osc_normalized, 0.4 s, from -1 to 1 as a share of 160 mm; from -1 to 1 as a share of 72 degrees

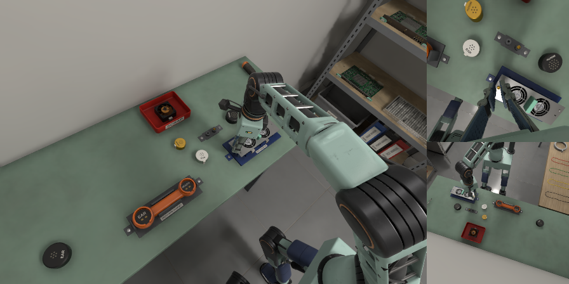R 515 -87 56, 0 0 -100, 60 -80 0, 13. Base. Camera 366 335 722, 27 -47 -84, -71 -68 15

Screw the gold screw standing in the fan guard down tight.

[0.006, -0.022, -0.003, -0.001, 0.001, -0.635, 1.00, 0.000, 0.000, 0.000]
